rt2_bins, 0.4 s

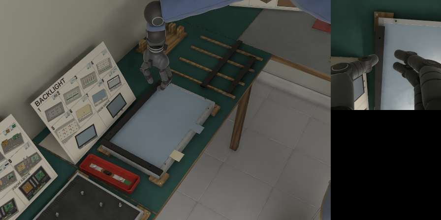R 947 -250 111, 2 -1 -100, -100 0 -2, 33, tips 0 -29 176, 15 27 178, -15 27 178. Base. Camera 233 793 1304, 36 -57 -74, -84 -54 0

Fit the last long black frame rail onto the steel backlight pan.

0 97 43 128 129 125 128 199 128 128 128 128 128 128 128 128 128 128 128 128
